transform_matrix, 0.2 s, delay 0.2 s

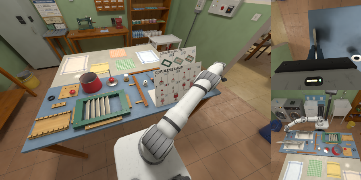R 371 -772 43, 3 -41 -91, -7 91 -41, 7. Base. Camera -2 125 656, 63 -21 -75, -32 -95 0
matrix: -0.997 -0.073 0.031 0.371 -0.079 0.908 -0.411 -0.772 0.001 -0.412 -0.911 0.043; gripper: 0.007
base: 0.000 0.000 0.000

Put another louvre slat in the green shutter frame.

matrix: -0.997 -0.072 0.032 0.371 -0.079 0.908 -0.412 -0.768 0.001 -0.413 -0.911 0.062; gripper: 0.000
